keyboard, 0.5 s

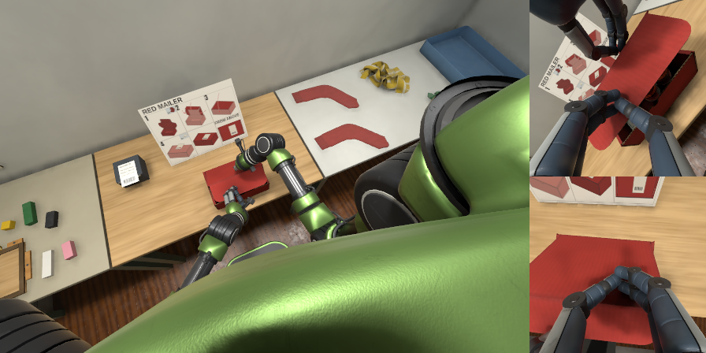R -86 827 400, -20 93 31, 83 0 55, 0, tips 0 -4 145, 12 4 146, -12 5 146. L -117 832 285, -18 46 87, 64 73 -26, 0, tips 0 4 145, 12 -5 147, -12 -5 146. Base. Camera 1025, 0 92 39, 100 0 0

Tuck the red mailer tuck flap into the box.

R> d4 f12 s9 k1 e1 l1 L> d2 f46 w6
